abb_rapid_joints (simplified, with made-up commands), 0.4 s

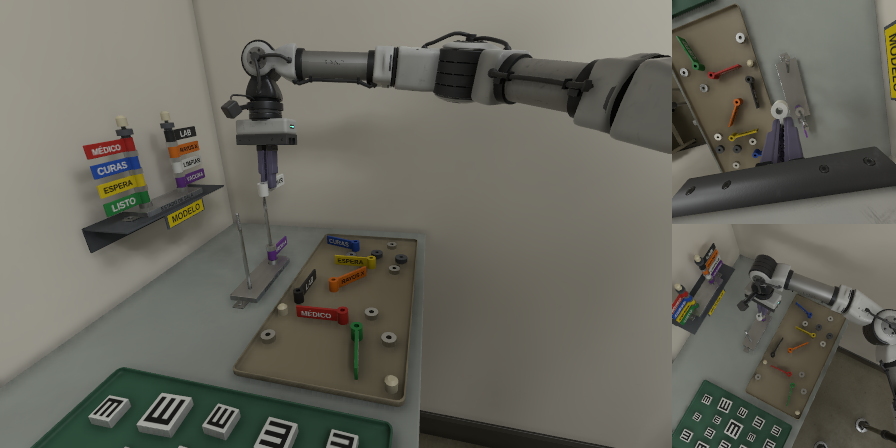R joints 19 99 -89 62 -72 94 -78, 849 172 214, -10 14 -98, 85 53 -1, 4. Torso joints 657. Camera 256 467 381, 73 -57 -38, -63 -78 -5
MoveAbsJ [18.8,99.4,-89.1,61.9,-72.1,93.6,-77.8], v10, fine, tool0;
g_MoveTo 3.8;
Set_torso [657.5];

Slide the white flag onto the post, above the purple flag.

MoveAbsJ [10.9,98.5,-90.5,41.4,-74.2,97.0,-93.9], v300, fine, tool0;
g_MoveTo 0.2;
